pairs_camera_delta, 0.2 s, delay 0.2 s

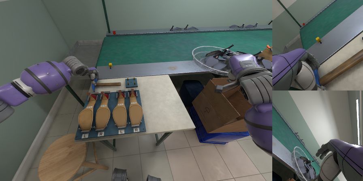R 421 -88 409, 52 10 85, 7 -99 7, 68, tips 15 5 124, 23 88 125, 6 88 125, -10 41 66. L -286 -72 648, -2 64 77, 5 77 -64, 56, tips 15 -11 124, 24 -82 125, 6 -83 125, -10 -40 66. Base. Head 10 50. Camera 510, 0 -64 -77

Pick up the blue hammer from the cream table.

R: position x=+0 y=+0 z=+0 grip=+1 thumb thumb_x=+0 thumb_y=+0 thumb_z=+0 index index_x=+0 index_y=+0 index_z=+0 middle middle_x=+0 middle_y=+0 middle_z=+0 ring ring_x=+0 ring_y=+0 ring_z=+0 | L: position x=+0 y=+7 z=+8 rotation rx=+0.0 ry=-0.3 rz=-0.4 grip=-9 thumb thumb_x=+0 thumb_y=-5 thumb_z=+0 index index_x=+0 index_y=+5 index_z=+0 middle middle_x=+0 middle_y=+5 middle_z=+0 ring ring_x=+0 ring_y=+0 ring_z=+1 | base forward=+0 left=+0 turn_left=+0.0 | head pan=-0.1 tilt=+0.0
